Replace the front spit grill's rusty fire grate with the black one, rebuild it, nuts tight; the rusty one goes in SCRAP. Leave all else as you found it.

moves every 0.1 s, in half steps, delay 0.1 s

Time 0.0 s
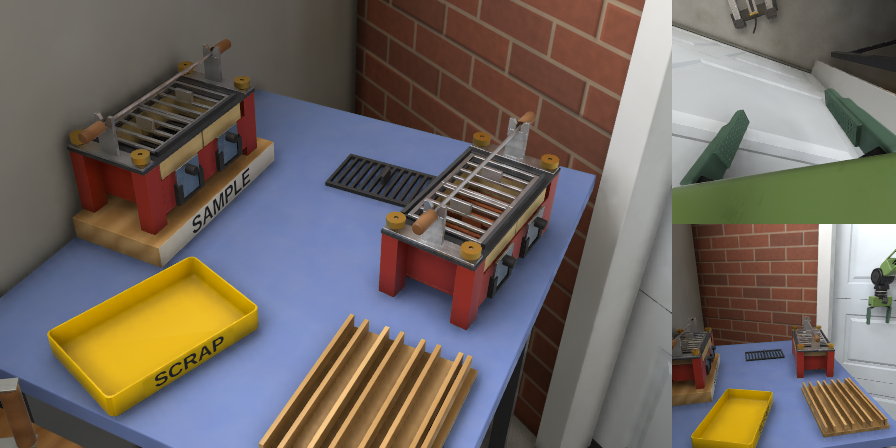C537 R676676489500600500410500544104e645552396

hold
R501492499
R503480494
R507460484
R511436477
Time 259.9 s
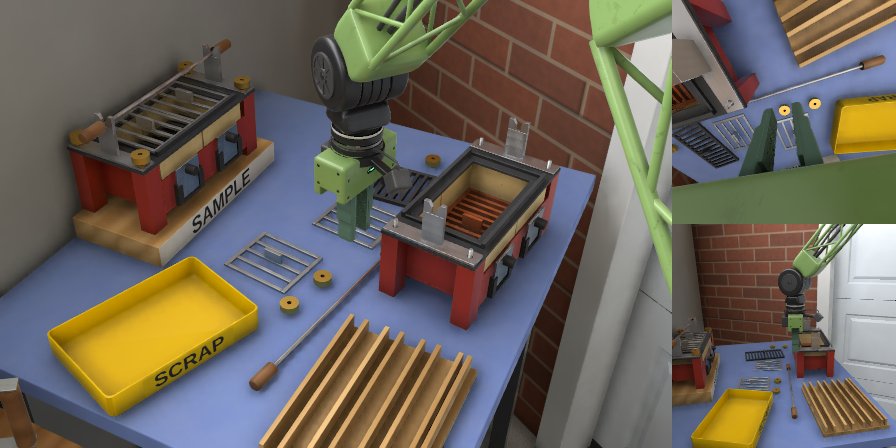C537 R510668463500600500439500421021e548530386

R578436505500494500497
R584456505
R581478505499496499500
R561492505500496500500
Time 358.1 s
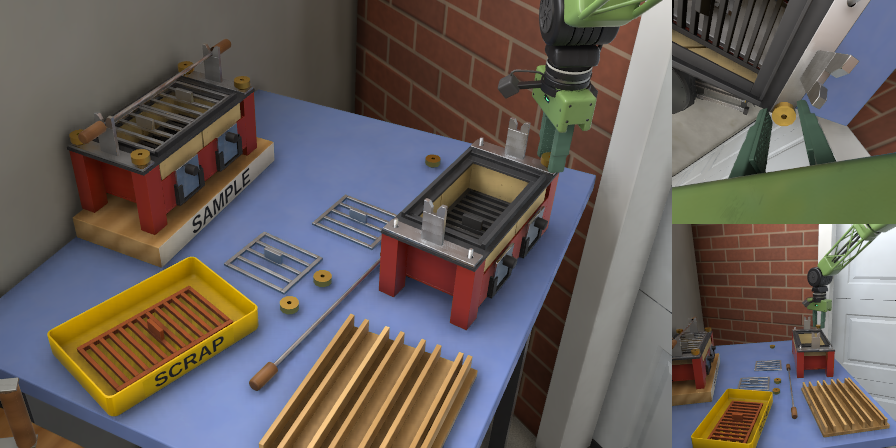C537 R584672510500600500484500599034e590546414

R500500500499420501500
R500500500500420500500
R500500500500420500500
R500500500500420500500
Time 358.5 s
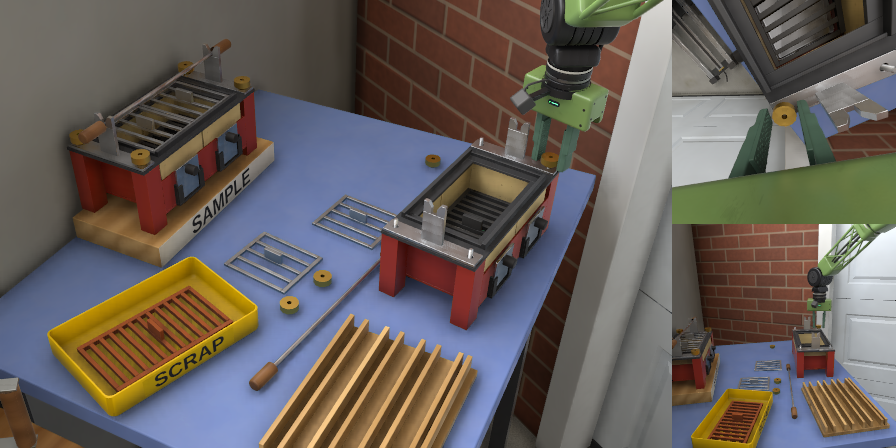C537 R584672510500600500424500565034e590546414

R500500500500420500500
R500500500500420500500
R500500500500420500500
R500500500500420500500
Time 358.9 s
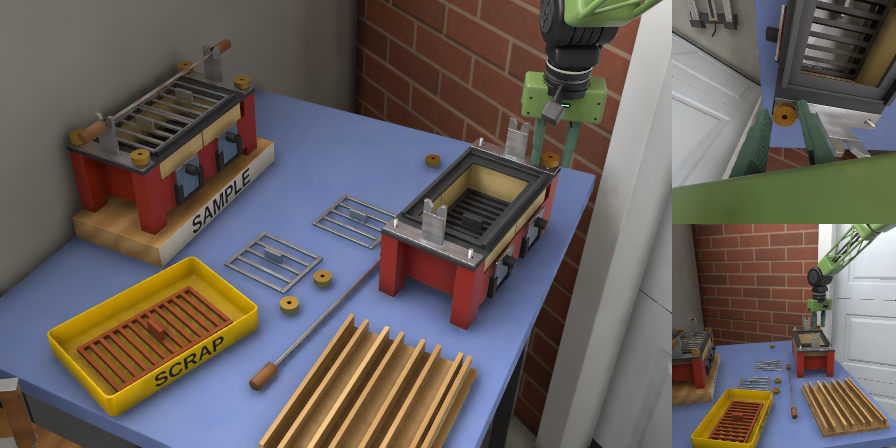C537 R584672510500600500400500509034e590546414

R500498500500418500500
R500500500500418500500
R500500500500420500500
R500500500500420500500
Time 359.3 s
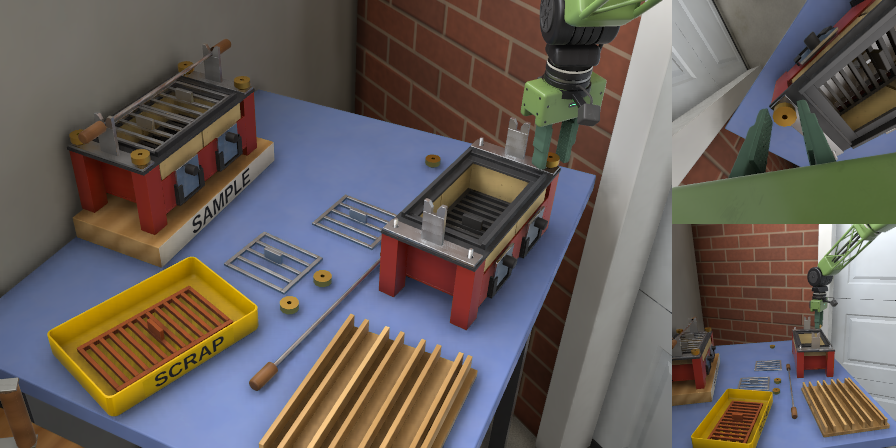C537 R584672510500600500414500449034e590546414

R500500500500420500500
R500500500500420500500
R500500500500420500500
R500500500500420500500
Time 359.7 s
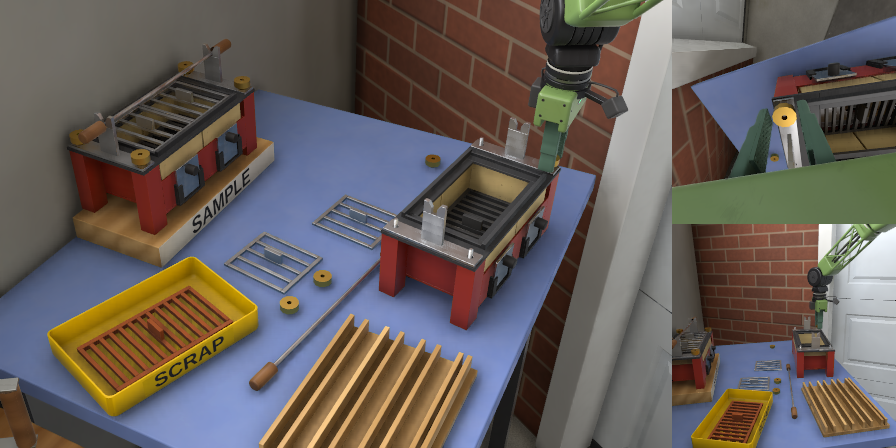C537 R584672510500600500459500409034e590545414

R500500500500420500500
R500498500500420500500
R500500500500420500500
R500500500500418500500
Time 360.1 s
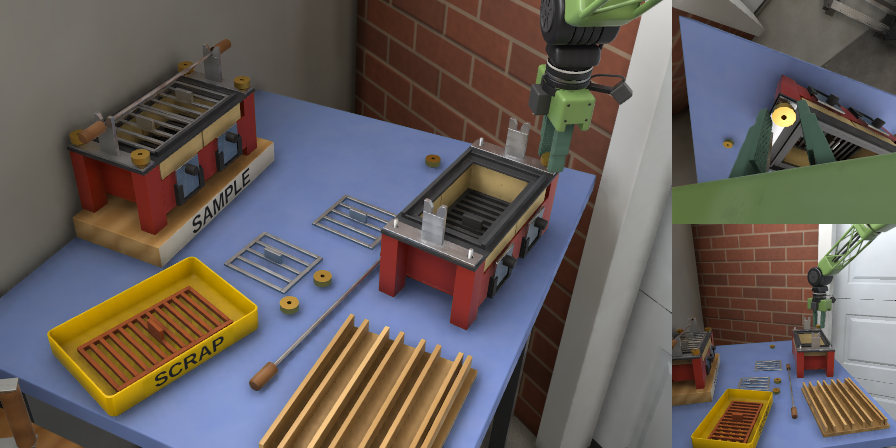C537 R584672510500600500519500402034e590545414

R500500500500418500500
R500500500500420500500
R500500500500420500500
R500500500500420500500
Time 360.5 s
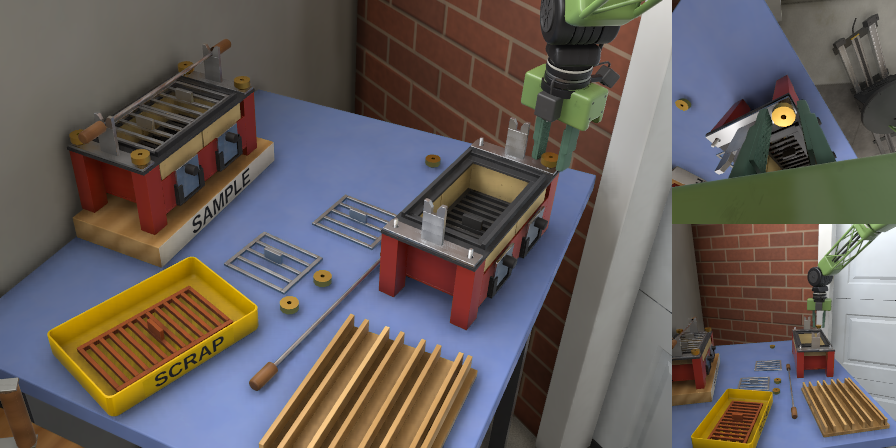C537 R584672510500600500573500431034e590545414

R500498500500420500500
R500500500500436500500
R500500500500468500500
hold
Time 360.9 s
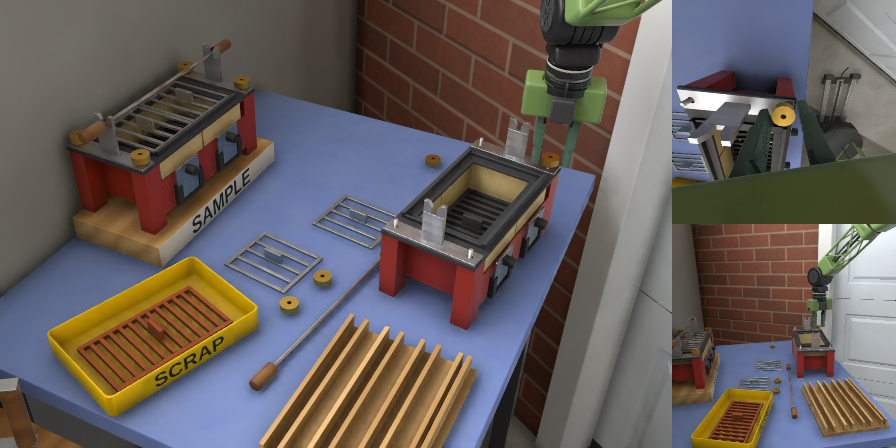C537 R584672510500600500598500481034e590545414

hold
R500500500500500500466
hold
hold
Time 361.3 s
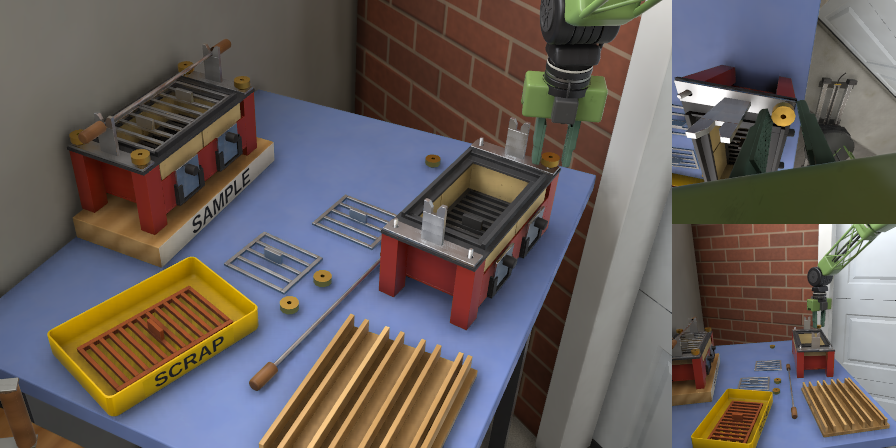C537 R584672510500600500599500485033e590545414

hold
hold
hold
R501500499500516500500
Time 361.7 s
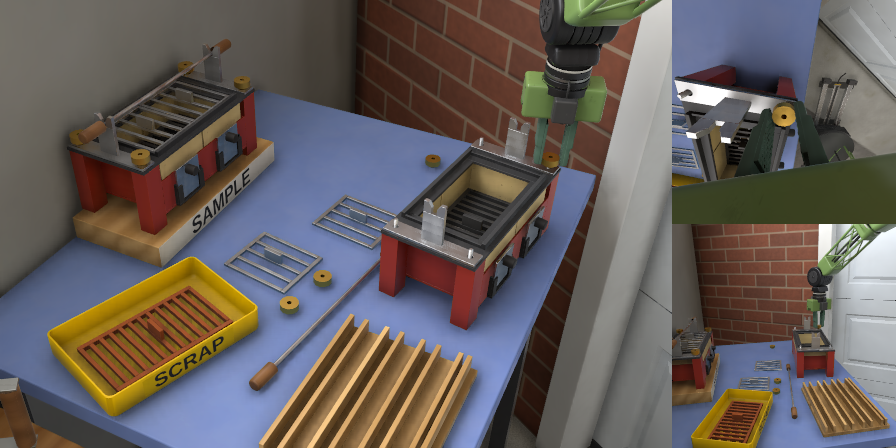C537 R584672510500600500599500485026e590545414

R501500499500548500500
R501500499500572500500
R501500499500580500500
R501500499500582500500
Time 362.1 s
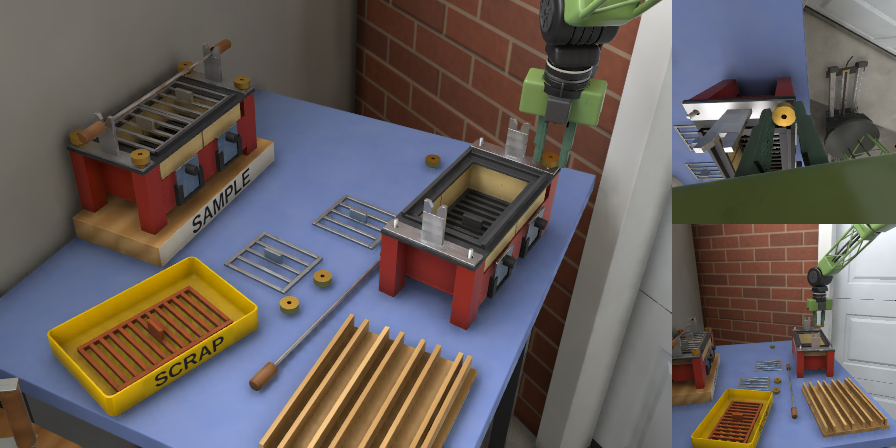C537 R584672510500600500589500455026e590545414

R501500499500582500500
R501500499500582500500
R501500499500582500500
R501500499500582500500
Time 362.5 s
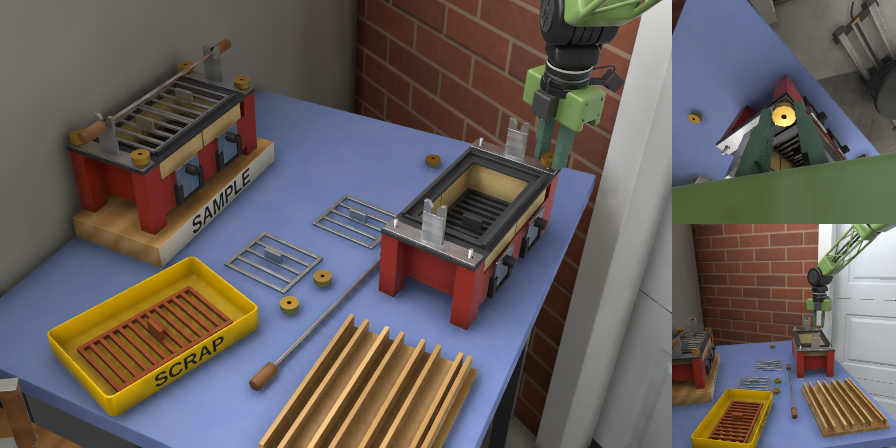C537 R584672510500600500547500412026e590545414

R501500499500582500500
R501500499500582500500
R501500499500582500500
R501500499500582500500
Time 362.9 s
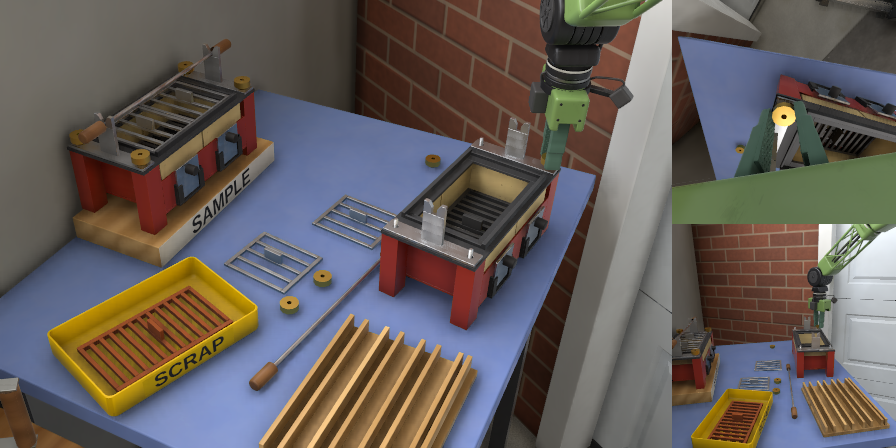C537 R584672510500600500487500401026e590545414

R501500499500582500500
R501500499500582500500
R501500499500582500500
R503500500500582500500
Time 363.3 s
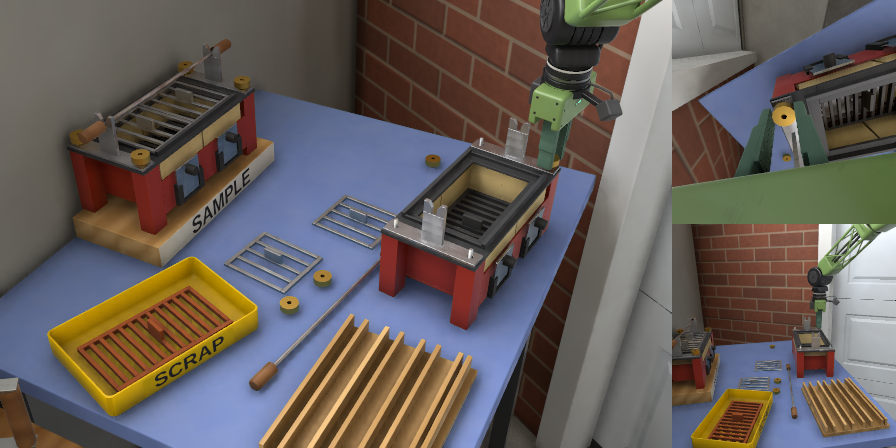C537 R584672510500600500432500426026e590545414

R503500500499582499500
R501500499499582499500
R501500499500582500500
R501500499500582500500
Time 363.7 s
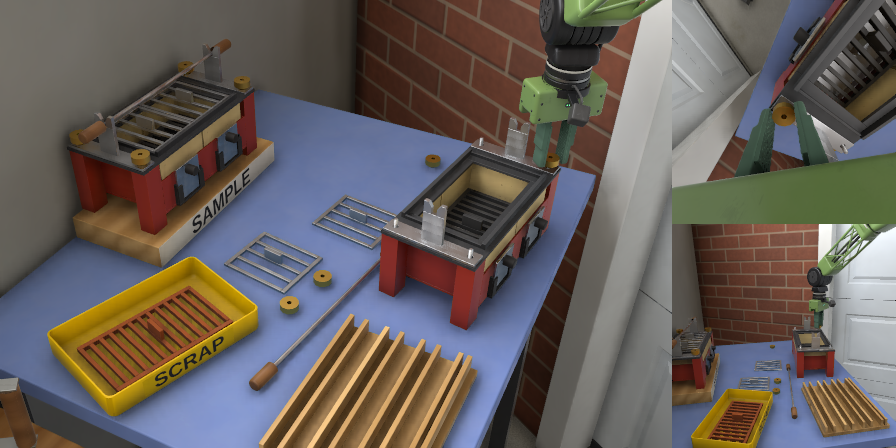C537 R584672510500600500402500479026e590546414

R503500500500582500500
R503500500500582500500
R503500500499582499500
R501500499499582499500
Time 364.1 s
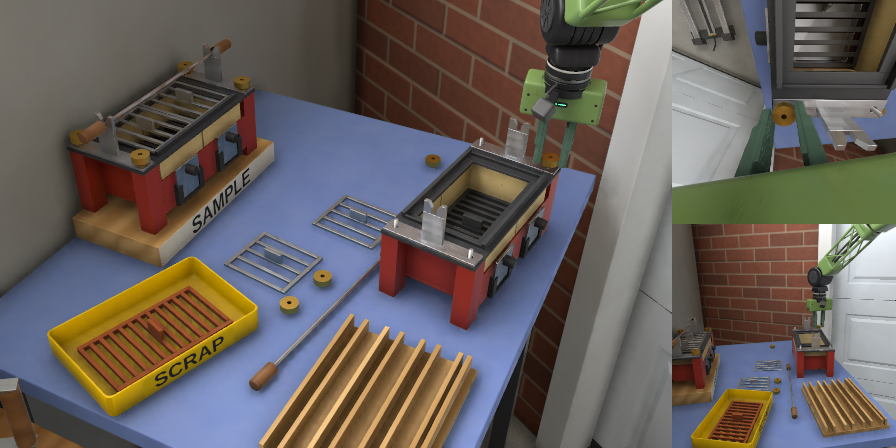C537 R584672510500600500406500533026e591546414

R501500499501582499500
R503500500501582499500
R503500500499582499500
R503500500500582500500
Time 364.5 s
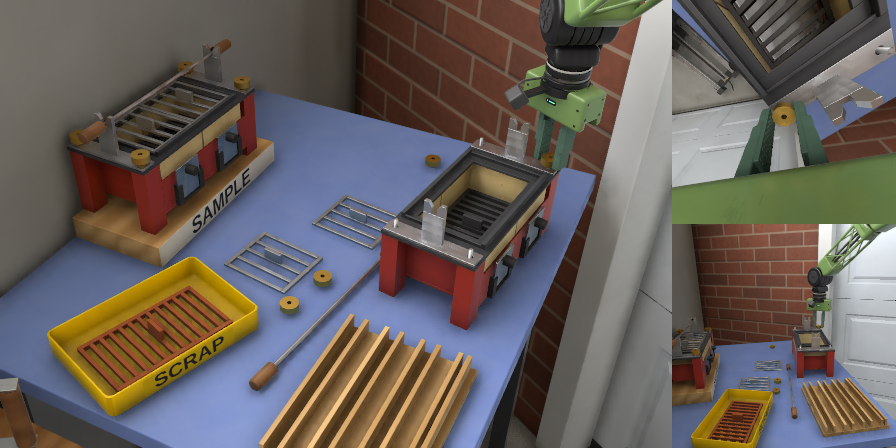C537 R584672510500600500449500586026e590545414

R501500499500582500500
R503500500499582499500
R503500500500582500500
R503500500500582500500
